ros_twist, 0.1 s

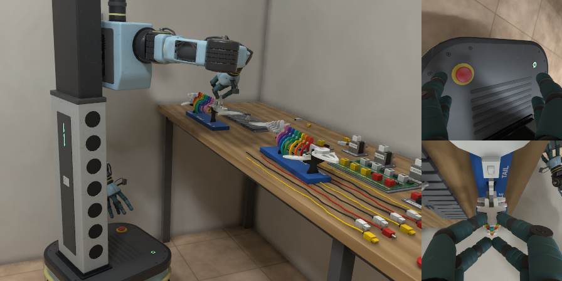R 387 -204 908, 22 65 -72, -94 33 1, 9, tips 18 -12 131, 19 13 131, -19 7 129, -19 -7 129. L 126 107 345, 19 -49 -85, -5 -87 49, 112, tips 19 66 131, 19 -66 131, -19 -66 131, -19 66 131. Base. Camera -764 -1355 1173, 67 69 -27, 73 -68 5

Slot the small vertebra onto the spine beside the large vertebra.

right_twist: {linear: {x: 0.000, y: 0.000, z: 0.000}, angular: {x: 0.00, y: 0.00, z: 0.00}}
right_gripper: {position: 0.000}
right_thumb: {thumb_x: 0.000, thumb_y: 0.000, thumb_z: 0.000}
right_index: {index_x: 0.000, index_y: 0.000, index_z: 0.000}
right_middle: {middle_x: 0.000, middle_y: 0.000, middle_z: 0.000}
right_ring: {ring_x: 0.000, ring_y: 0.000, ring_z: 0.000}
left_twist: {linear: {x: 0.000, y: 0.000, z: 0.000}, angular: {x: 0.00, y: 0.00, z: 0.00}}
left_gripper: {position: 0.112}
left_thumb: {thumb_x: 0.000, thumb_y: 0.000, thumb_z: 0.000}
left_index: {index_x: 0.000, index_y: 0.000, index_z: 0.000}
left_middle: {middle_x: 0.000, middle_y: 0.000, middle_z: 0.000}
left_ring: {ring_x: 0.000, ring_y: 0.000, ring_z: 0.000}
cmd_vel: {linear: {x: 0.000, y: 0.000}, angular: {z: 0.00}}
